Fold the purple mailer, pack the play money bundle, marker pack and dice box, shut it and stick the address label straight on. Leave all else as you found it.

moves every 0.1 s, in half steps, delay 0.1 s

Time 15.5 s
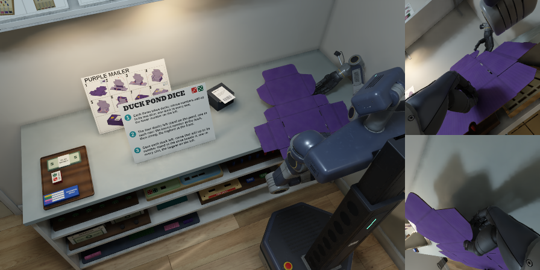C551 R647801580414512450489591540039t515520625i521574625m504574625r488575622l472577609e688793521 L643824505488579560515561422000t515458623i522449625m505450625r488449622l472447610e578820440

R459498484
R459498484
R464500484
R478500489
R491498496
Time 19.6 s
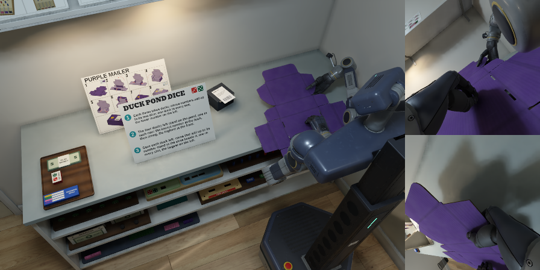C551 R637801577414512450489591540000t516541624i520553626m505553625r488552622l472550610e682797518 L637815527485570570515571431000t515456623i521447626m504450625r488449622l472447610e575817449

R500496496509500504500m500491495l501498499 L497524504t504473485i498520491m500509495
R501494493517500506500 L497526506t505473485
R501492490525500509500 L496526505
R504490486531500510500 L493528504t506477488i499520491r500504500l500504500
R504490482532500512500 L493528504t506482491i500517492m502509497
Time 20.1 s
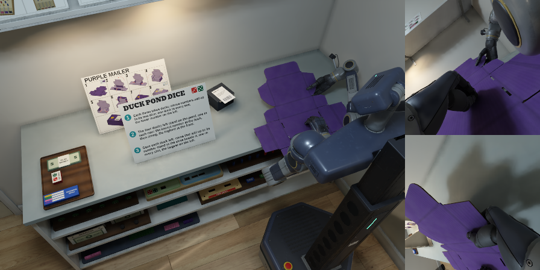C551 R637801576413515452484583554000t516541624i520553626m504553625r488552622l472550609e682800514 L638818528485570570514572432000t512451621i520448626m502448624r488449622l472448610e575817448

R505492479533500514500 L493526504t505488494i500514494m502508498
R507494476535500513500 Lt504493498i500511496m502507499r501503498
R507496476531500510500 L495520503t503498500i499508497m501505499r500503499
R504498482518500508500 Lt502502501i498505498m500504499r500501499
R500498491506500503500t504531484r501493497
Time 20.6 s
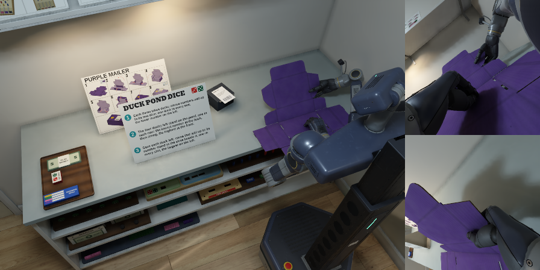C551 R639800571412519457476561576000t515541624i520553626m504553625r488552622l472549609e683809504 L637820528485570570515572432000t514451621i522447626m504448626r487453621l472451610e575817448

hold
hold
R496500500 L495514507
R494500506 L492514511
R493498508 L492514514t502501501
R493498508 L492514514
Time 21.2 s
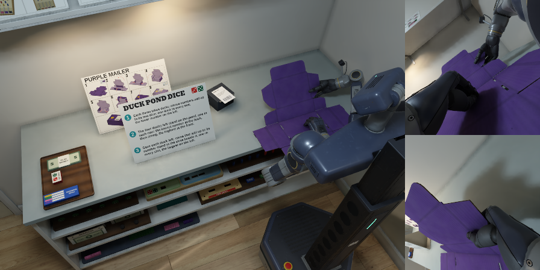C551 R639800571411519457476560577000t516541624i520553626m504553625r488552622l472549609e683809503 L637820529486570570515571432000t514451621i522448626m503449625r488453621l472451610e575817448

R494498506 L494514510
L496514505
R499496498
hold
R500496496501500502500
R505490484512498505500
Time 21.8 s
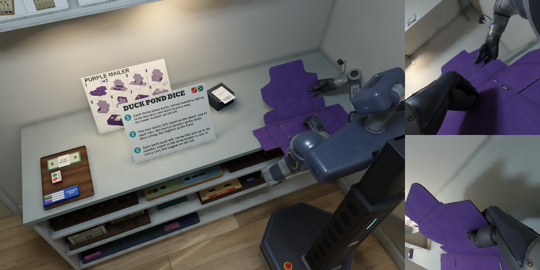C551 R638800573412519457476560576000t516541624i520553626m504553625r488552622l472549609e682809504 L636820530485570570515571432000t514451621i522447626m503449625r488453621l472451610e574817448

R510482472523498508500
R512480464526498511500
R513482461529498511500
R513486461531498510500
R515488460531500510500
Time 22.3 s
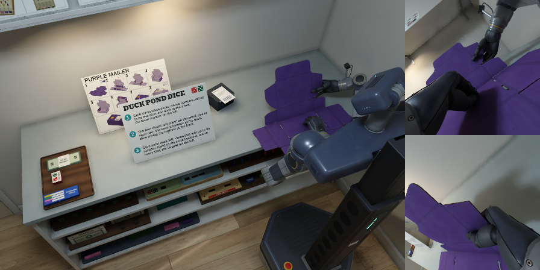C551 R640796567410520460471540587000t516541624i520553626m504553625r488552622l472549609e683813496 L636820530485570570515571432000t514451621i522447626m503449625r488453621l472451610e574817448

R514492458530500513500t503530484r501493496l502499499
R514494458530500513500
R514498458532498512500
R514500458532498512500
R514504458526500511500
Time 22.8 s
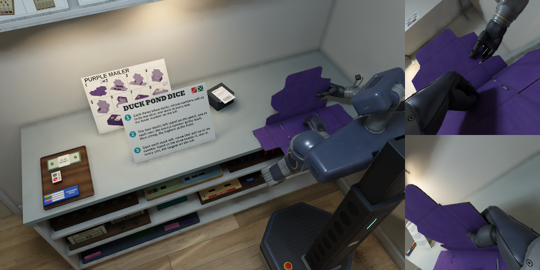C551 R644793557408521467468508594000t515541624i520553625m504553625r487553622l472550609e684819483 L636820530485570570515571432000t514451621i522447626m503449625r488453621l472451610e574817448

R514508458524500510500
R514512458523500508500
R512514459520500507500
R513518461518498508500i499483492l502499499
R511522462518498508500
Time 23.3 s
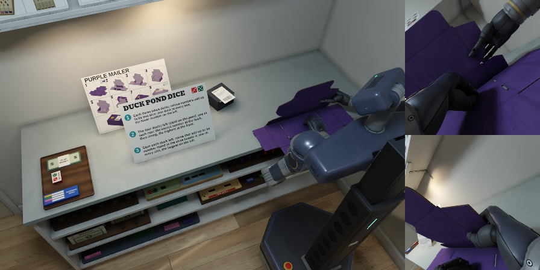C551 R647794548406520472469484594000t515540624i520552625m504553625r487554622l472551609e685822469 L636820530485570570515571432000t514451621i522447626m503449625r488453621l472451610e574817448

R510526465518500508500
R509528467517500506500t505531484i498486493l501498499
R506526474512500505500
R504522482506500503500
R500516488t506532484i502485493l501497499
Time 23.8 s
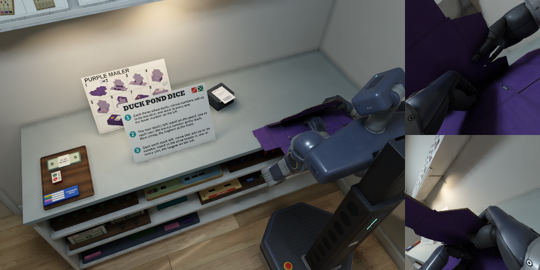C551 R651799539405518476470463588000t514540624i519551625m504553625r487555622l472553609e686822459 L636820530485570570515572432000t514451621i522447626m503449625r488453621l472451610e574817448

hold
hold
hold
R491496512489498497500t503517494i501493497m500495498r501495498l500498500 L496514502497498499500
R484482529480498493500t499500500i499500500m500499500r500499500l499500500
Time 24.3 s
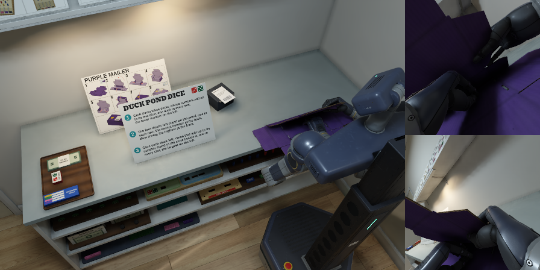C551 R651800538405518476471459587000t514539624i519551625m504553625r487555622l473554609e686822457 L636820530485570570515572432000t514451621i522447626m503449625r488453621l472451610e574817448

R480480538472500490500t500499500i499502500m500502500r500502500l500502500
R477482542469500490500t500498500i499503500m500503500r500503500l501501499
R477486542465500487500t500498499i500504500m500504500r500504500l500502500
R478488544463500486500t500493499i500509500m500508500r500508499l498513501
R479492546462500484500t501485500i501518500m500515500r500510499l499520500
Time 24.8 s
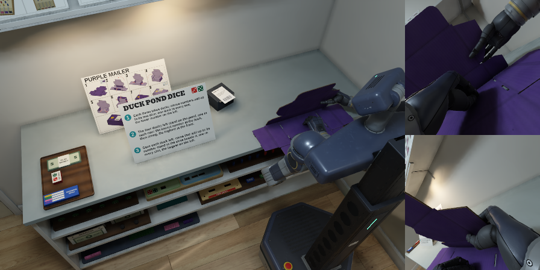C551 R647794549406520471468486593006t514535624i518555625m504557625r487560623l473555609e685822470 L636820530485570570515572432000t514451621i522447626m503449625r488453621l472451610e575817449

R479498548462500484500t501480500i501521499m500519500r500519499l500528498
R481502549463502486500i503522499l500515500
R485506547465502485500t500492500i502510501m500508500l500507500
R503506542473500488500i501502501
R524504539479500491500i500497501
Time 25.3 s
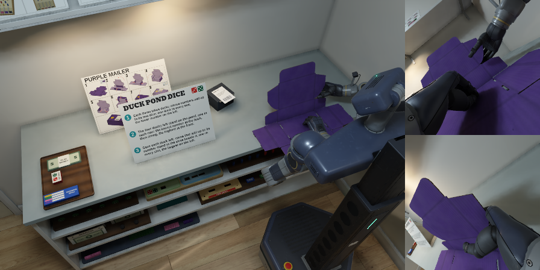C551 R642795561409520463468522592051t515515624i521582625m504578625r487580621l472582609e683817488 L636820530485570570515572432000t514451621i522447626m503449625r488453621l472451610e575817449

R550502537488500495500m500501500
R566500532498500496500 L496512502
R565494523507498492500 L496498502
R554488511515494485500 L496484502e499494514
R538480499527490478500 L497474499t502500500m501503499r500497500l500496500
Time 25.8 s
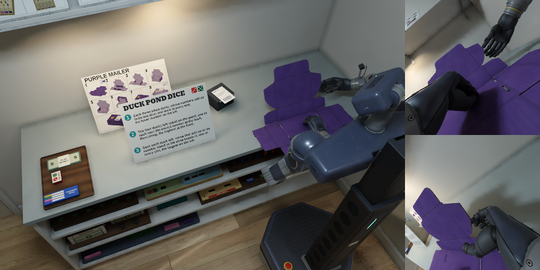C551 R657795570411525461468528591050t515514624i521579625m504579625r487580621l472582609e687811500 L636819531485571569515571431000t514453622i522448626m503450625r488453621l472451610e575817449

R528474489535486472500 L500470496t502497499i498506498
R523472483538484470500e528486517 L500482496t502496498i498507497
R523472483538484470500e540490510 Lt502494498m501503498
R523474483538484470500e549490505 Lt503493498i499508497
R521476484535486472500e548490504 Lt503492497i499509497m500504498
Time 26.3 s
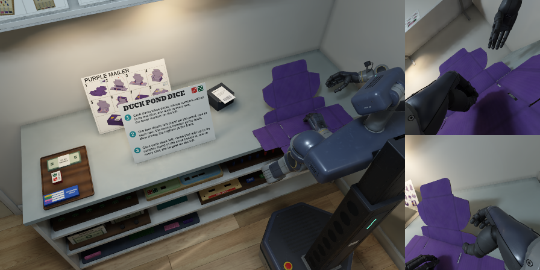C551 R665789568428559464461507592050t515514624i521579625m504579625r487580621l472582609e695807505 L636815531485571569516571431000t513454622i521448626m504449626r488450621l472447610e575816451

R512486489521490484500e530492501 Lt502500500i500505498m500502499
R502496495506496494500 Lt502503501i500503499m500501500r500499500
R497498499 Lt501503500m500501499
Lt501502500m500501499
hold
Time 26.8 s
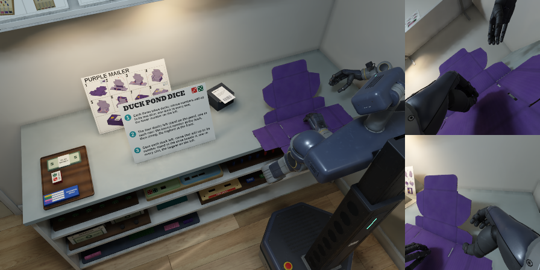C551 R668788566437571469456500590050t515514624i521579625m504579625r487580621l472582609e702806506 L636815531485571569516571431000t514455622i522448626m504450625r488450621l472447610e575816451

Li500502499r500499500
B496500500
B484499501
B468498503
L503494489t501502500r500499500 B456497504
B453497504
